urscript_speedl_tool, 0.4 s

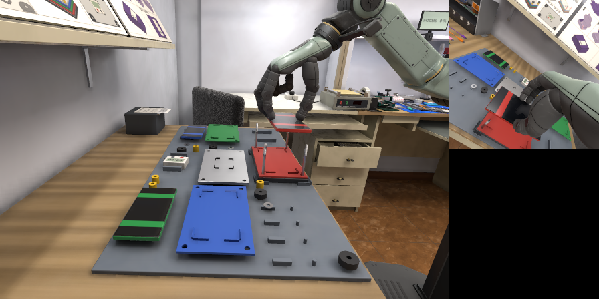R 141 125 574, -3 100 0, -100 -3 1, 50, tips 18 22 148, 30 89 150, 8 93 150, -13 52 68. Base. Camera 281, 1 36 93, 100 -3 0

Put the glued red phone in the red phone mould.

speedl(in_tool([-0.078, 0.009, 0.033, 0.06, 0.00, 0.01]), a=5)
rq_move(178)
set_thumb([0.000, 0.000, 0.000])
set_index([0.000, 0.000, 0.000])
set_middle([0.000, 0.000, 0.000])
set_ring([0.000, 0.000, 0.000])
set_base([0.000, 0.000, 0.000])
